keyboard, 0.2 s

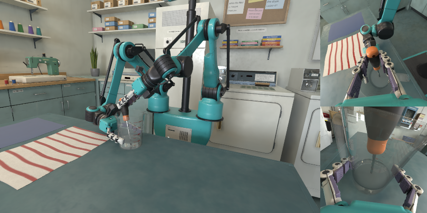R -109 302 672, 85 22 -49, -50 0 -87, 110. L -148 168 710, -65 64 40, 56 5 83, 32. Camera 344, 1 24 97, 100 -3 0

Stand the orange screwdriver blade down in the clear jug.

R> x4 L> f1 z28
